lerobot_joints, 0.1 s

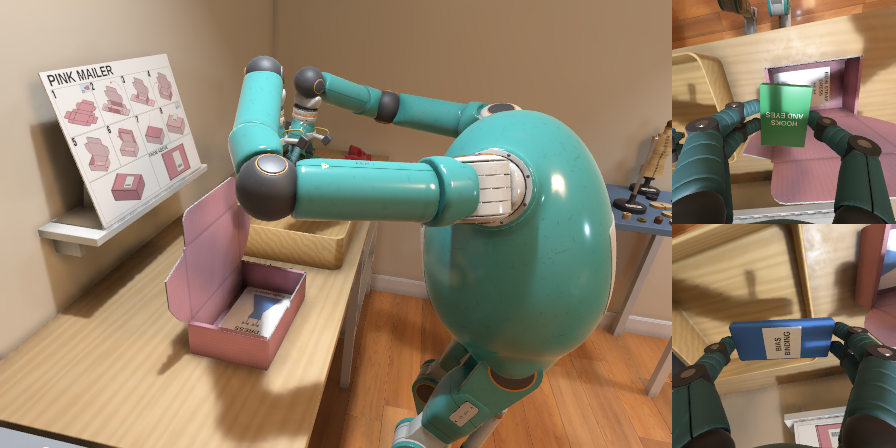R joints 95 37 -55 90 81 -104 -19, 506 -42 237, 11 0 -99, 1 100 0, 104, tips 0 -63 145, 12 59 146, -12 59 147. L joints 87 61 -45 104 102 -112 -24, 432 193 277, -10 -2 -99, -1 100 -2, 47, tips 0 33 145, 12 -31 146, -12 -31 147. Torso joints 462. Base. Camera 5 941 635, 32 -84 -44, -92 -39 7
{"right_j1.pos": 95.4, "right_j2.pos": 37.0, "right_j3.pos": -55.2, "right_j4.pos": 90.1, "right_j5.pos": 81.3, "right_j6.pos": -104.3, "right_j7.pos": -18.9, "right_grip.pos": 83, "right_thumb_x.pos": 0.0, "right_thumb_y.pos": -62.6, "right_thumb_z.pos": 145.4, "right_index_x.pos": 11.5, "right_index_y.pos": 59.0, "right_index_z.pos": 146.5, "right_middle_x.pos": -11.5, "right_middle_y.pos": 59.0, "right_middle_z.pos": 146.6, "left_j1.pos": 87.5, "left_j2.pos": 60.8, "left_j3.pos": -44.9, "left_j4.pos": 104.4, "left_j5.pos": 101.8, "left_j6.pos": -112.2, "left_j7.pos": -24.0, "left_grip.pos": 37, "left_thumb_x.pos": 0.0, "left_thumb_y.pos": 32.6, "left_thumb_z.pos": 145.5, "left_index_x.pos": 11.5, "left_index_y.pos": -31.4, "left_index_z.pos": 146.4, "left_middle_x.pos": -11.5, "left_middle_y.pos": -31.3, "left_middle_z.pos": 146.5, "t1.pos": 461.6, "forward.pos": 0.0, "left.pos": 0.0, "turn_left.pos": 0.0}

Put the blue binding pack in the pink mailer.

{"right_j1.pos": 95.4, "right_j2.pos": 37.1, "right_j3.pos": -55.2, "right_j4.pos": 90.3, "right_j5.pos": 81.4, "right_j6.pos": -104.3, "right_j7.pos": -18.8, "right_grip.pos": 71, "right_thumb_x.pos": 0.0, "right_thumb_y.pos": -53.6, "right_thumb_z.pos": 147.2, "right_index_x.pos": 11.5, "right_index_y.pos": 50.8, "right_index_z.pos": 147.5, "right_middle_x.pos": -11.5, "right_middle_y.pos": 50.5, "right_middle_z.pos": 147.7, "left_j1.pos": 87.5, "left_j2.pos": 60.8, "left_j3.pos": -44.9, "left_j4.pos": 104.5, "left_j5.pos": 101.9, "left_j6.pos": -112.2, "left_j7.pos": -23.8, "left_grip.pos": 26, "left_thumb_x.pos": 0.0, "left_thumb_y.pos": 23.3, "left_thumb_z.pos": 143.5, "left_index_x.pos": 11.5, "left_index_y.pos": -24.0, "left_index_z.pos": 144.7, "left_middle_x.pos": -11.5, "left_middle_y.pos": -24.0, "left_middle_z.pos": 144.8, "t1.pos": 461.6, "forward.pos": -16.2, "left.pos": 32.9, "turn_left.pos": 1.7}
